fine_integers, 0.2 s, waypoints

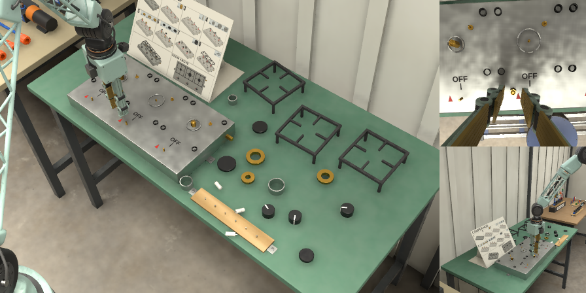R 684 351 104, 0 0 -100, -18 -98 0, 39. Camera 22 -810 1435, 43 46 -78, 67 -74 -6
68445,35068,10392,-31250,2834,-15,3887

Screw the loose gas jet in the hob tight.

68322,34996,9292,-31254,2842,-4,2884
